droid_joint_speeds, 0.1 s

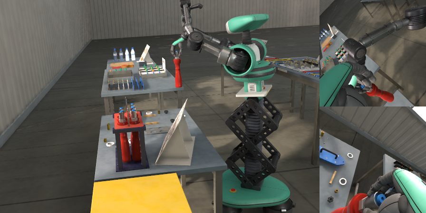R joints 98 38 -65 83 74 -83 23, 601 -145 468, 0 0 -100, 94 33 0, 20, tips 15 31 124, 21 66 126, 4 66 125, -12 61 122, -27 63 109. L joints 117 11 -53 64 102 -99 -8, 449 -37 652, -1 0 -100, -30 95 0, 60, tips 15 -11 125, 23 -86 126, 6 -87 125, -10 -40 65, -21 -39 59. Torso joints 287. Base. Camera -427 2188 799, 44 -85 -28, -89 -44 -5

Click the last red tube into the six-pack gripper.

[0.42, -0.35, 0.14, -0.60, 0.08, -0.36, -0.23, 0.95, 0.000, 0.000, 0.000, 0.000, 0.000, 0.000, 0.000, 0.000, 0.000, 0.000, 0.000, 0.000, 0.000, 0.000, 0.000, 0.00, -0.01, 0.00, -0.02, 0.00, 0.00, -0.02, 0.29, 0.000, 0.000, 0.000, 0.000, 0.000, 0.000, 0.000, 0.000, 0.000, 0.000, 0.000, 0.000, 0.000, 0.000, 0.000, -0.001, 0.000, 0.000, 0.00]
